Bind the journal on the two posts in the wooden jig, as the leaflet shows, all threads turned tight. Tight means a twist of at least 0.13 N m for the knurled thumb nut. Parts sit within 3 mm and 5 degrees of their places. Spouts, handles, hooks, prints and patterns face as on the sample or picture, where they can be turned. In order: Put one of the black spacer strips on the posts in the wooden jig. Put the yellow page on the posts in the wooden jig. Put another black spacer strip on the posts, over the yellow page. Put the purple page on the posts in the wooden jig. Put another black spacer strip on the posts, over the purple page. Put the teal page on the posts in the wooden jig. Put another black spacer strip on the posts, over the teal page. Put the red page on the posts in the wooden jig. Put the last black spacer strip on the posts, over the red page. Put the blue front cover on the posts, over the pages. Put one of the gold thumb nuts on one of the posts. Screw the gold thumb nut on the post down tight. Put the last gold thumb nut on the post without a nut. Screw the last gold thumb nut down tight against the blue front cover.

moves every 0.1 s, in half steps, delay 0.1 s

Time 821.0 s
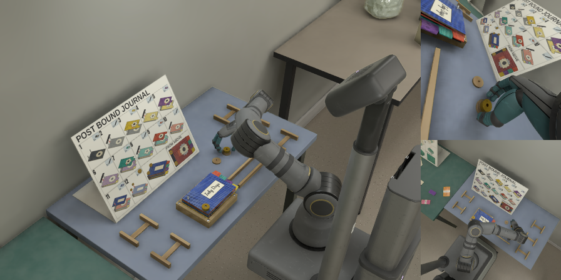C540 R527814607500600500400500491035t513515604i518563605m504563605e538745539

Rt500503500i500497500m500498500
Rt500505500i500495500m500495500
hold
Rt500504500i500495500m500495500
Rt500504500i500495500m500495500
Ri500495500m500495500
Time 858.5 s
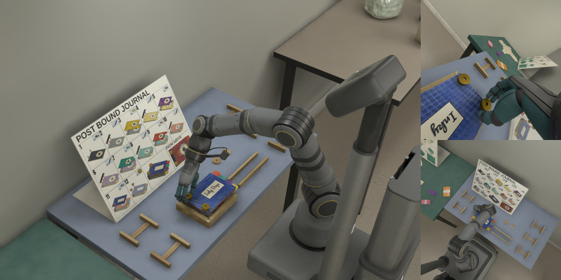C540 R495803540500600501454501411029t512519604i517560605m503560605e560722522

R502502502498420500500
R502500502498454500500t500504500i500496500m500495500
R502500500500478500500t500503500i500495500m500495500
Rt500503500m500494500
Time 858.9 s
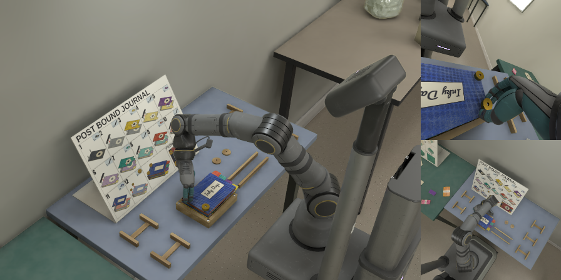C540 R496804540500600500506500400021t513522604i517556605m503555605e549728524

Rt500499500i500499500m500499499
Rt500505499i500498499m500499499
R500500504500502500500t501510497i500495498m501498498
R500500502500512500500t501514496i500492497m501496498
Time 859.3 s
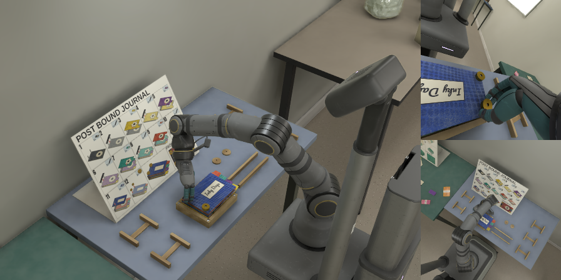C540 R496804540500600500510500400019t513523604i517554605m503553605e549729523

R500500502500526500500t501512497
R502500500500556500500i500492498m500495498
R500500500500584500500t501509498i500494499m500495499
R500500500500608500500t501507498i499495499m500496499e571454482
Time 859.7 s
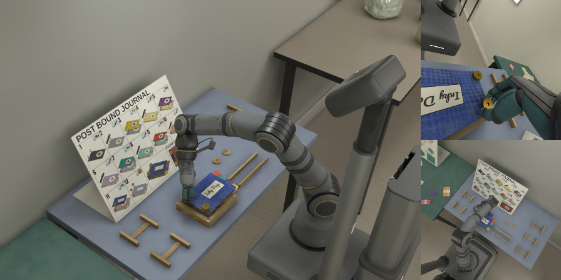C540 R496804540500600500495500400017t513524604i518554605m504554605e551727523

R500500500500620500500t501508498
R500500500500626500500t501509498
R500500500500626500500t501511497i500494498
R500500500500616500500t501513497i500493498m500495499
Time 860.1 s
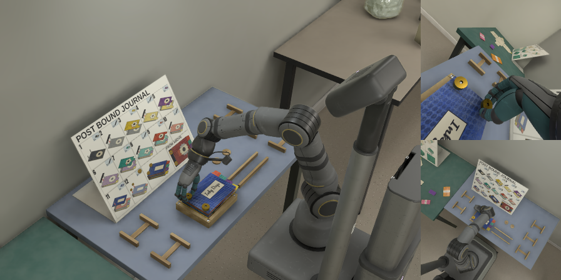C540 R496804540501600500425501434017t513524604i517554605m503553605e566719521

R500500502500602500500
R500502502502590500500m500495498
R498500502502576500500m500494498
R498500502502564502500t502511497i499492498
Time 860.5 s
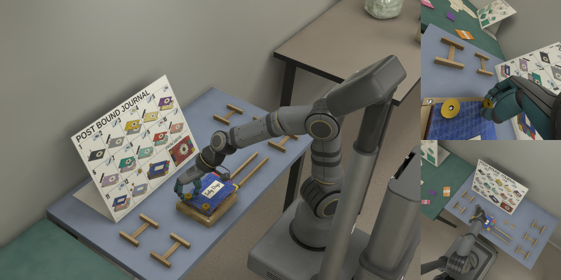C540 R496804540502600500401501490016t512525604i518554605m503554606e581715522

R498500502502554502500
R498500502500550502500
R498500502500550500500
R498500502500556500500
